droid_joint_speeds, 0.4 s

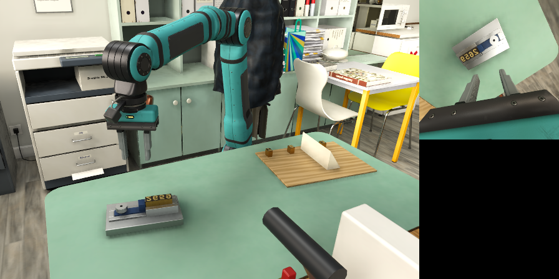R joints 65 9 88 0 83 155, 349 -628 974, 0 0 -100, -64 -77 0, 45. Camera 1015 -931 1353, -71 56 -43, 62 79 1

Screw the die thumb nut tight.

done
